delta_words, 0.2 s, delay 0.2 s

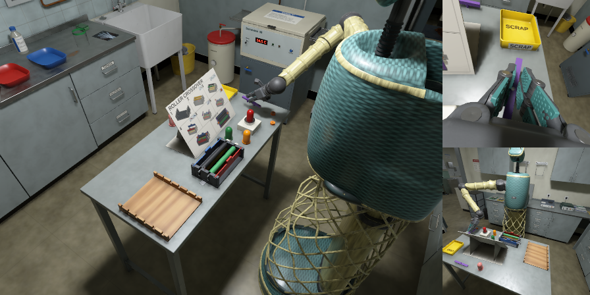R 174 1015 1466, -50 68 53, 73 1 68, 13. Base. Camera 1105, 0 70 72, 100 0 0

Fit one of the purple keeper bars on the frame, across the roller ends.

R left 49 up 64 near 56 ccw 2 close 13 B500500500
